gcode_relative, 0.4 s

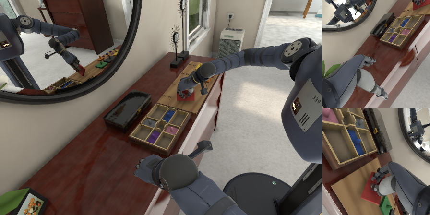R 506 -331 847, 1 -36 -93, 100 7 -1, 7, tips 15 34 124, 24 55 125, 6 58 125, -11 42 57, -22 41 52. L 539 226 951, 0 0 -100, -77 64 0, 96, tips 15 12 123, 21 -106 124, 4 -106 125, -13 -107 122, -28 -104 102. Base. Camera 443 475 1461, 19 -73 -65, -98 -18 -9

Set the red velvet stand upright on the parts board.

T1 G91 G1 X-0.7 Y-5.4 Z1.3 A14.4 B1.1 C0.8 S0.0
T1 M100 (thumb) -0.9 1.1 0.2
T1 M100 (index) -0.2 -1.2 -0.7
T1 M100 (middle) -0.4 -1.2 0.6
